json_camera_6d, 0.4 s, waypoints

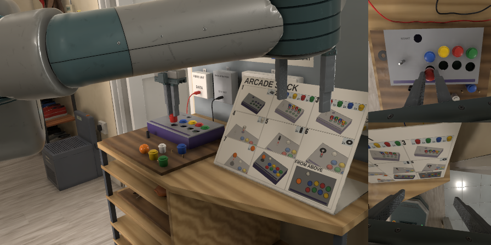R 267 -51 818, 8 95 31, 41 25 -88, 128. L -42 -39 1380, 8 95 31, 69 17 -70, 23. Base. Camera 496, -8 -95 -31
{"right": {"position": [0.267, -0.051, 0.818], "rotation": [0.910, -0.193, 0.366, 0.407, 0.249, -0.879], "gripper": 0.128}, "left": {"position": [-0.042, -0.039, 1.380], "rotation": [0.715, -0.271, 0.644, 0.694, 0.171, -0.699], "gripper": 0.023}, "base": [0.000, 0.000, 0.000]}

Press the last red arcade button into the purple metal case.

{"right": {"position": [0.268, -0.051, 0.818], "rotation": [0.910, -0.194, 0.366, 0.406, 0.250, -0.879], "gripper": 0.128}, "left": {"position": [-0.040, -0.034, 1.382], "rotation": [0.715, -0.266, 0.646, 0.695, 0.170, -0.699], "gripper": 0.000}, "base": [0.000, 0.000, 0.000]}
